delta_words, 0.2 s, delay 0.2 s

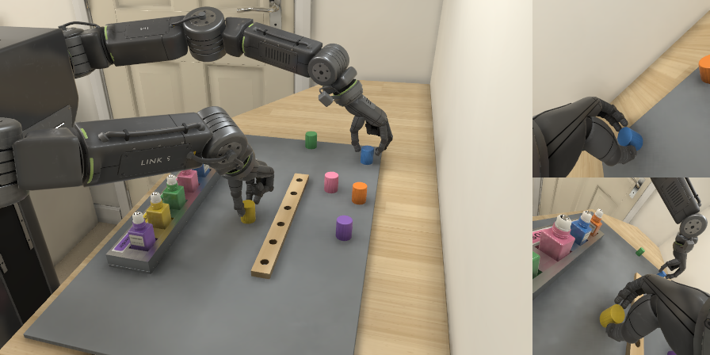R -47 454 686, 0 100 0, 44 0 90, 31, tips 13 17 105, 20 60 106, 5 61 105, -8 34 55, -18 33 50. L 210 455 894, 0 100 0, -96 0 27, 31, tips 13 -17 104, 20 -60 106, 5 -61 105, -8 -33 55, -18 -33 50. Base. Camera 499, -1 51 86, 100 3 0

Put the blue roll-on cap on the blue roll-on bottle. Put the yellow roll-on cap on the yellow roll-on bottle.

R down 8 close 24t500507500i500491500m500492500r500500499l500500500 L right 1 down 7 close 24t500493500i500510500m500508500r500500500l500500499
